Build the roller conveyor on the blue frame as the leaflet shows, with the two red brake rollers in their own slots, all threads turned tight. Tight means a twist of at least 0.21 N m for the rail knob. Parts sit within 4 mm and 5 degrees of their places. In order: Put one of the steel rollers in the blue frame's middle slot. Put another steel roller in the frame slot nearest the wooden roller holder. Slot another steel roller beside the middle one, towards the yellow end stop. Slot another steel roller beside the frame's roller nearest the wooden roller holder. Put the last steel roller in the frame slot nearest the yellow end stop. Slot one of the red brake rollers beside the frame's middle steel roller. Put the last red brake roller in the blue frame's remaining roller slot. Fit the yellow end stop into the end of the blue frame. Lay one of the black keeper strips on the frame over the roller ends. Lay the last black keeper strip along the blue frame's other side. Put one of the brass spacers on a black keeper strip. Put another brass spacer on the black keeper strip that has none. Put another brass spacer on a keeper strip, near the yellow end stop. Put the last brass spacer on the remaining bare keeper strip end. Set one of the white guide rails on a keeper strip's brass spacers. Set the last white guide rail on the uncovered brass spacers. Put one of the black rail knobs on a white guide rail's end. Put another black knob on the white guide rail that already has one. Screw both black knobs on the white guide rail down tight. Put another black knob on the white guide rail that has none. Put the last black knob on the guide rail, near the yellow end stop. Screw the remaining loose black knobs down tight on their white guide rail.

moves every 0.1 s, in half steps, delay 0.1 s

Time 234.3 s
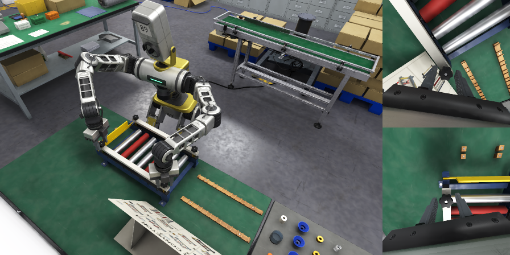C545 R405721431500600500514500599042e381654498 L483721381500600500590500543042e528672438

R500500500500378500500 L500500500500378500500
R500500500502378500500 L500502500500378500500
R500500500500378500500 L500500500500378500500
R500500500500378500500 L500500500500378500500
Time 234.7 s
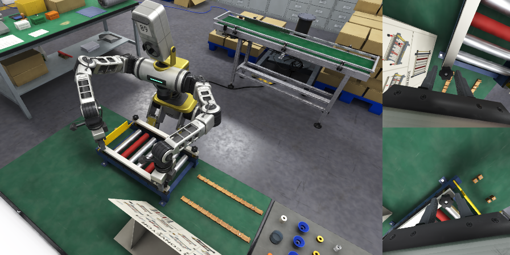C545 R405720431500600500431500572042e379659497 L483721381500600500522500598042e528671438

R500500502500378500500e494510499 L500500500500378500500
R500500500500378500500 L498500500500380500500e497488503
R500500500500380500500 L500498500500380500500
R500502500500380500500 L500498500500378500500
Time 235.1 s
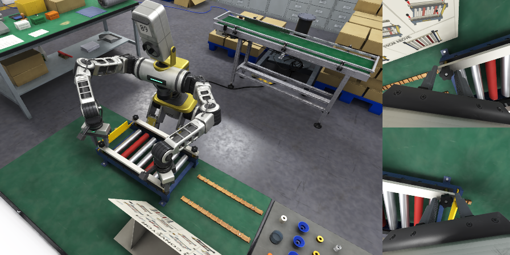C545 R405720431500600501400500491042e377661497 L483720381500600500438500578042e528669438

R500500500500378500500 L500500500500378500500
R500500500500378500500 L500500500500378500500
R500500500500378500500 L500500500500378500500
R500500500500378500500 L500500500500378500500
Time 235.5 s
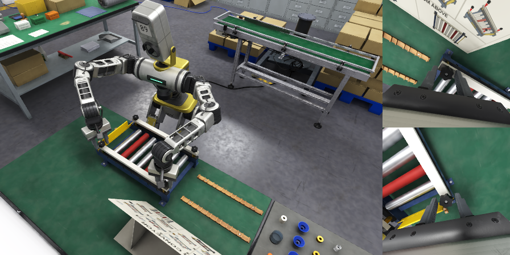C545 R405720431499600500445500416042e376665497 L483721381500600500400500500042e528668438

R500500500502378500500e498508500 L500500500500378500500
R500500500502380500500 L500500500500380500500
R500500500500378500500 L500500500500380500500e496488501
R500502500500378500500 L500500500502378500500
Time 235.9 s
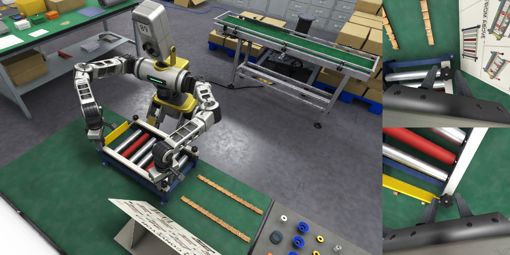C545 R405720431499600500520500402042e376666496 L483721381500600500429500430042e528668438

R500500500500378500500 L500500500502378500500
R500500498500380500500 L500500500500378500500
R500500500502380500500 L500500500500378498500
R498500500502386500500e500502502 L500500500500386500500
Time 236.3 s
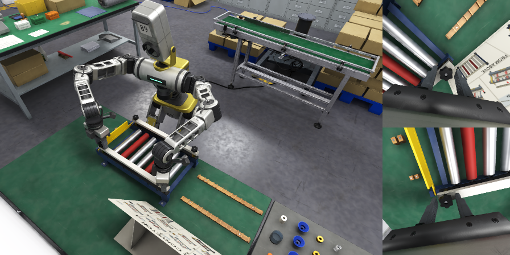C545 R405721431499600500593501465042e375670496 L483721381500600500522500402042e527665439

R500500500500428500500 L500500500500428500500
R500500500500474500500
L500500500500496500500
R500500500500500500500
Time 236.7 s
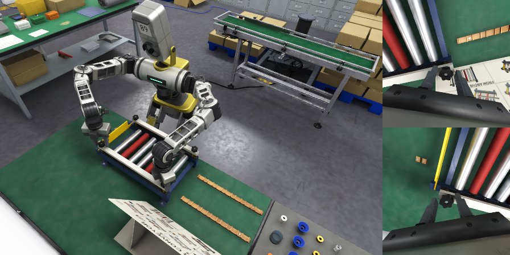C545 R405721431499600500600501496042e375669496 L483721381500600500552500414042e527665439

L500500500
R500500500500508500460 L500500500500508500460
R500500500500550500460 L500500500500550500460
R500500500500596500466 L500500500500596500471
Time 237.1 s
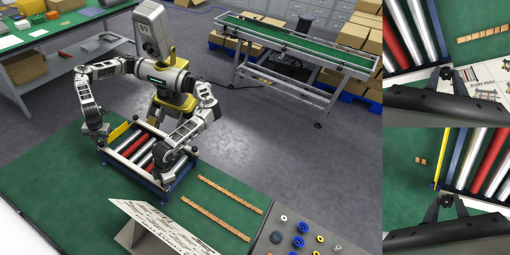C545 R405721431500600500598500482030e375669496 L483721381500600500539500408029e527665439

R498500500500618500500 L500500500500618500500
R498500500500620500500 L500500500500622500500e500502500
R498500500500622500500 L500500500500622500500
R498500500500622500500 L500500500500622500500
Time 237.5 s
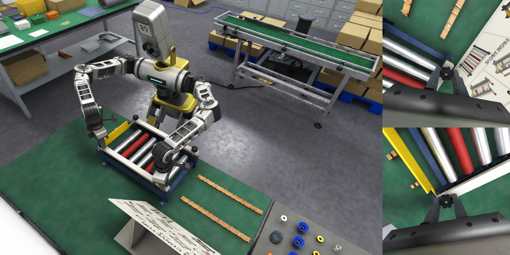C545 R405721431500600500549500413029e375668496 L483721381500600500453500411029e527666439

R498500500500622500500e506484501 L500500500500622500500
R498500500500622500500 L500500500500620500500
R498500500500622500500 L500500500500620500500
R498500502500622502500 L500500500500622500500
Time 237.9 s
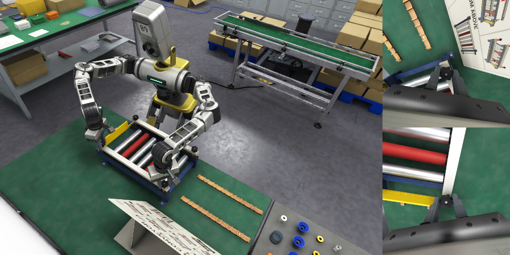C545 R405721431500600500473500404029e376665497 L483721381500600500405500470029e527668438

R498500502500622502500 L502500500500622500500
R498500502500622500500 L502500500500622502500
R498500502500622500500 L502500500500622502500e504502499
R498500502500622500500 L502500500500622502500
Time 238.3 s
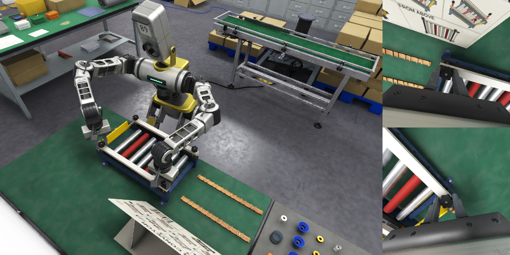C545 R405721431500600500404500472029e377663497 L483721381500600500424500565029e528669438

R500500502500622500500e508480502 L502500500500622502500
R500500502500622500500 L502500500500622502500
R500500502500622500500 L502500500500622500500
R500500502500622500500 L502500500500620500500
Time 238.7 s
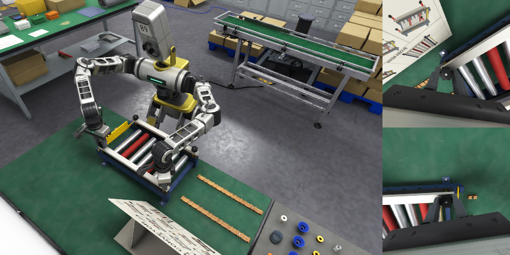C545 R405721431500600500412500548029e378660497 L483721381500600500492500600029e528670438

R500500502500622500500 L502500500500620500500
R500500500500622500500 L502500500500622500500
R500500500500622500500 L502500500500622500500e502500500
R500500500500620500500 L502500500500622500500
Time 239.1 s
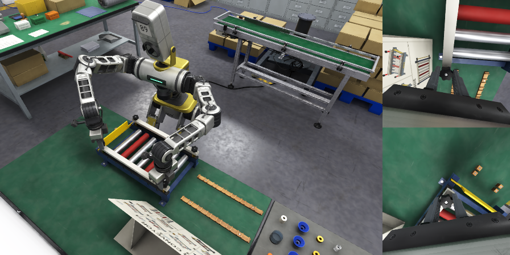C545 R405721431500600500494500600029e380656498 L483721381500600500580500560029e528672438

R500500500500620500500e518476502 L502500500500622500500
R500500500500606500512 L500500500500606500513
R500500500500524500500 L500500498500522500500
R500500500500432500500 L500500498500432500500
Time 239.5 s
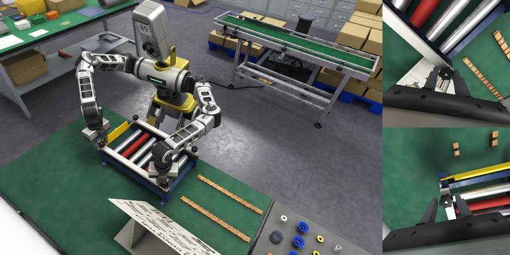C545 R405721431500600500552500585041e383653498 L484721381500600500600500504042e528672438

R500500500500386500500 L500500500500388500500
R500500500500378500500 L500500500500378500500
R500500500500378500500 L500500500500378502500e503490503
R500500500500378500500 L498500500500378500500
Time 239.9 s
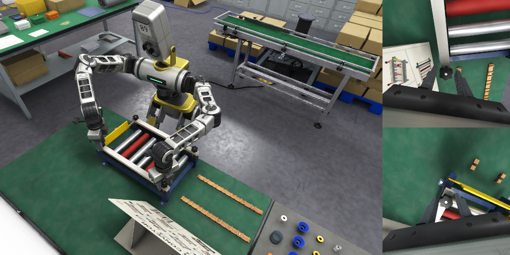C545 R405721431500600500469500595041e379657498 L483721381500600500562500578042e529671438

R500500502500378500500 L500498502500378500500
R500500500500380500500 L500500500500378500500
R500500500500380500500 L500500500500378500500
R500500500500378500500e499508496 L500500500500378500500
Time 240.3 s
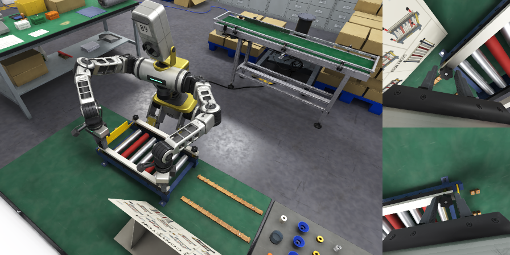C545 R405721431500600500411500546041e378660497 L484721381500600500489500599042e528670438

R500500500500378500500 L500500500500380500500
R500500500500378500500 L500500500500380500500
R500500500500378500500 L500500500500378500500e498488502
R500500500500378500500 L500500500500378500500
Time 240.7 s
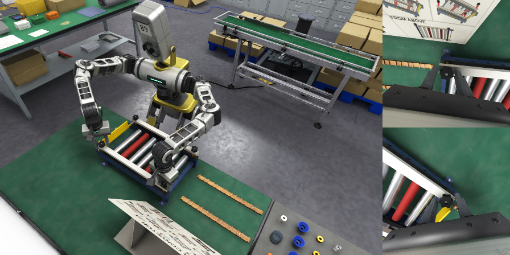C545 R405721431500600501414500449041e377663497 L483721381500600500410500544042e528669438

R500500500500378500500 L500500500500378500500
R500502500500378500500 L498500500500378500500
R500500500500380500500 L500500500500378500500
R500500500500380500500 L500500500500378500500
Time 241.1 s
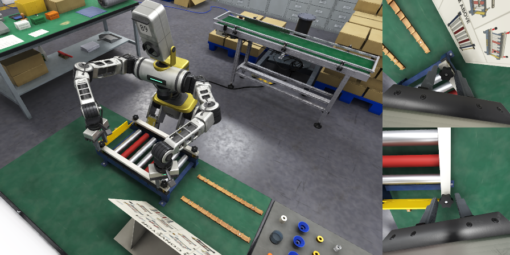C545 R405721431499600500487500401041e375666496 L483721381500600500410500457042e528668438

R500500500500378500500 L500500500502378500500
R500500500502378500500 L500500500502380500500e495488503
R500500500500378500500 L502500500500380500500
R500500500500378500500e498506500 L500500502500378500500
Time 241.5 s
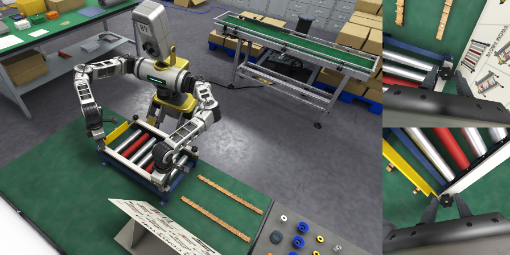C545 R405721431499600500569500428041e375669496 L483721381500600500477500403042e527666439

R500500500500378500500 L500500502502378500500
R500500500500388500500 L500500500502386500500
R500500500500428500500 L500500498500428500500
L498500500500474500500
